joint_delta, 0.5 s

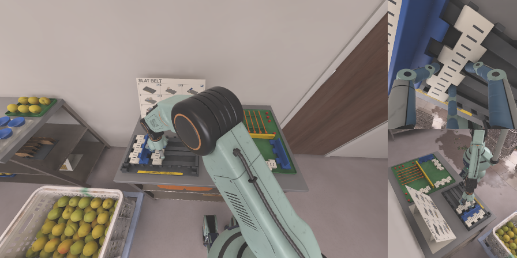R joints -44 43 88 -4 39 137, 383 419 842, 1 9 -100, 0 -100 -9, 57, tips 0 -37 147, 32 18 146, -31 18 147. Torso joints 258. Base. Head 2 53. Camera 48 214 1498, 61 2 -79, 4 -100 0

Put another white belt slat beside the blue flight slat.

R538469573718389275501t500500500i500500500m500499499
